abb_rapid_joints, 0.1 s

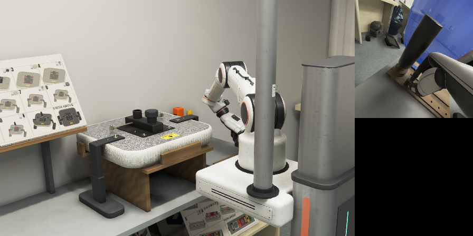R joints 34 74 47 -64 105 111, 527 -478 43, -3 -9 -99, -97 -22 5, 0, tips 22 53 176, 23 81 178, 9 62 95, -14 58 85, -31 57 77. Torso joints 542. Base. Camera -692 1026 748, 72 -64 -27, -67 -74 -3
MoveAbsJ [34.0,74.0,46.9,-64.1,105.2,111.4], vmax, fine, tool0;
g_MoveTo 0.0;
Set_thumb [21.5,52.8,176.5];
Set_index [23.1,80.5,178.2];
Set_middle [9.4,62.5,95.2];
Set_ring [-13.9,58.2,85.1];
Set_little [-30.6,57.3,76.8];
Set_torso [541.7];
Set_base [0.0,0.0,0.0];

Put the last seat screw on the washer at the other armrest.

MoveAbsJ [33.9,73.8,47.1,-64.1,105.1,111.5], vmax, fine, tool0;
Set_thumb [21.8,57.5,175.5];
Set_index [23.1,77.5,177.2];
Set_middle [9.4,62.2,94.8];
Set_ring [-14.0,58.4,84.9];
Set_little [-29.6,57.3,76.8];
Set_base [0.1,-0.1,0.0];
